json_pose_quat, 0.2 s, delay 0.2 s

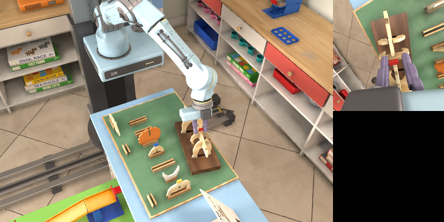R 731 105 149, 33 -6 -94, -21 -98 -1, 23. Camera 1331 -326 1021, -61 29 -73, 43 90 0
{"arm": {"position": [0.731, 0.105, 0.149], "rotation": [0.015, 0.980, -0.103, 0.168], "gripper": 0.023}}

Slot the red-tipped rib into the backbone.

{"arm": {"position": [0.730, 0.104, 0.172], "gripper": 0.026}}
